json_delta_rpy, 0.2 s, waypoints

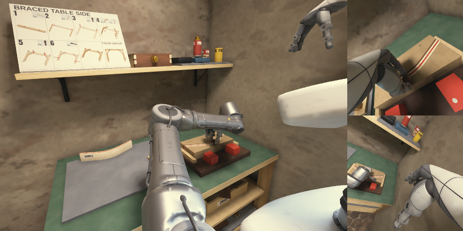R 468 -323 560, 0 0 -100, 100 0 0, 104, tips 9 -10 133, 25 112 135, 7 113 135, -11 113 131. L 708 -97 97, 1 -1 -100, -95 -32 -1, 7, tips 16 -34 134, 18 -66 135, 7 -48 68, -11 -47 60. Base. Camera -45 267 525, 93 -18 -32, -20 -98 -3

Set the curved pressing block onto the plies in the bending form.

{"right": {"position": {"x": 0.7, "y": 0.0, "z": -0.3}, "rotation": {"roll": 0.0, "pitch": 0.1, "yaw": 0.0}, "thumb": {"thumb_x": 0.0, "thumb_y": 0.1, "thumb_z": 0.0}}, "left": {"position": {"x": 0.0, "y": 0.2, "z": -1.2}, "rotation": {"roll": 0.1, "pitch": 0.1, "yaw": -0.1}, "grip": 0.07, "thumb": {"thumb_x": -0.1, "thumb_y": 0.6, "thumb_z": -0.9}, "index": {"index_x": -1.5, "index_y": -1.0, "index_z": -0.1}, "middle": {"middle_x": -0.1, "middle_y": 0.2, "middle_z": 0.2}, "ring": {"ring_x": 0.0, "ring_y": 0.7, "ring_z": 0.3}}, "base": {"forward": 0.1, "left": 0.0, "turn_left": 0.0}}
